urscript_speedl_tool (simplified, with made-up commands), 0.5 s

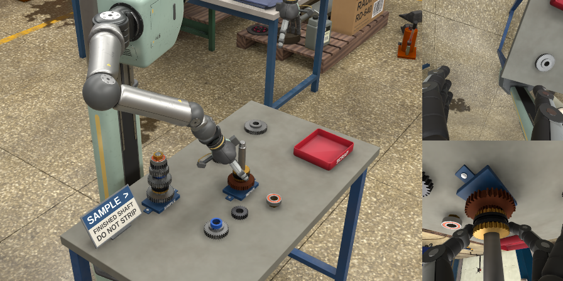R 97 1150 1534, 51 84 19, -34 -1 94, 49, tips 0 -37 145, 23 104 128, 0 30 146, -23 104 128. L 300 943 2131, 0 100 0, -43 0 -91, 126, tips 0 76 145, 23 -74 147, 0 -74 147, -23 -74 147. Base. Camera 2048, 0 56 83, 100 0 0

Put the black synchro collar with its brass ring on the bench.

right: speedl(in_tool([-0.059, 0.000, -0.088, 0.00, 0.00, 0.00]), a=5)
right: rq_move(184)
right: set_thumb([0.000, 0.000, 0.000])
right: set_index([0.000, 0.000, 0.000])
right: set_middle([0.000, 0.000, 0.000])
right: set_ring([0.000, 0.000, 0.000])
left: speedl(in_tool([0.000, 0.000, 0.000, 0.00, 0.00, 0.00]), a=5)
left: rq_move(0)
left: set_thumb([0.000, 0.000, 0.000])
left: set_index([0.000, 0.000, 0.000])
left: set_middle([0.000, 0.000, 0.000])
left: set_ring([0.000, 0.000, 0.000])
set_base([0.000, 0.000, 0.000])
